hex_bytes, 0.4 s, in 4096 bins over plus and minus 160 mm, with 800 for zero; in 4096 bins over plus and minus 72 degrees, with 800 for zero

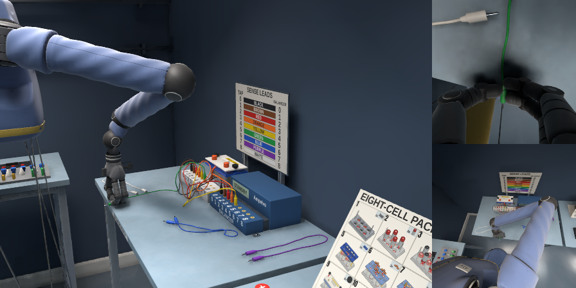R -427 684 1719, -4 100 -3, 61 0 -79, 2, tips 0 -14 159, 15 7 160, -15 13 160. Base. Camera 690, -1 25 97, 100 2 0

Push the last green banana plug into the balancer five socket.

8AA8925BB8008068D6FFF80081F7E98007E87F58007E47F6800800800
